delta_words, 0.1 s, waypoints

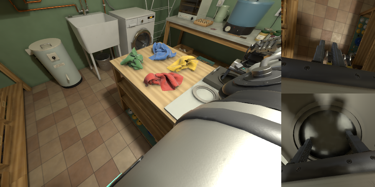R 563 431 463, 0 100 0, -61 0 79, 84. L -415 184 60, -16 96 21, 78 0 62, 18. Base. Head -38 50. Camera 472, 0 77 64, 100 0 0

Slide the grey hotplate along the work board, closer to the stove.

R down 18 ccw 1 L cw 1 B501500500 E502500
